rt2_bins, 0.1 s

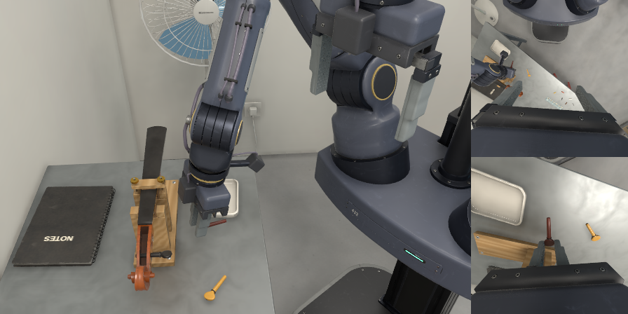R 452 -232 60, 18 -8 -98, 26 97 -3, 20. L 377 14 420, 0 0 -100, 0 100 0, 110. Camera 743 254 687, -48 -61 -63, -78 62 -1

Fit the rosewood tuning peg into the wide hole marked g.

0 128 131 130 126 129 153 255 128 128 128 128 128 128 0
